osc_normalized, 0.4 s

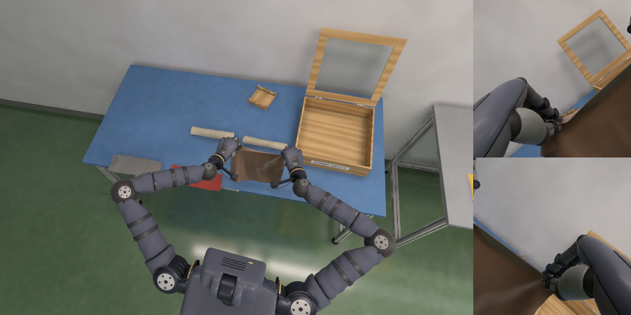R 635 -105 1208, 55 23 -81, 77 24 59, 0, tips 15 41 125, 22 52 126, 4 48 126, -13 47 122, -27 48 109. L 636 97 1209, 54 -23 -81, -78 23 -59, 0, tips 13 -40 124, 22 -49 125, 4 -49 125, -12 -47 122, -28 -49 110. Base. Camera 4 -65 2341, 45 12 -88, 20 -98 -4

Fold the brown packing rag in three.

[0.283, -0.025, -0.033, 0.029, -0.028, -0.033, 1.00, 0.000, 0.000, 0.000, 0.000, 0.000, 0.000, 0.000, 0.000, 0.000, 0.000, 0.000, 0.000, 0.000, 0.000, 0.000, 0.285, -0.026, -0.032, -0.023, -0.040, 0.037, 1.00, 0.000, 0.000, 0.000, 0.000, 0.000, 0.000, 0.000, 0.000, 0.000, 0.000, 0.000, 0.000, 0.000, 0.000, 0.000, 0.000, 0.000, 0.000]
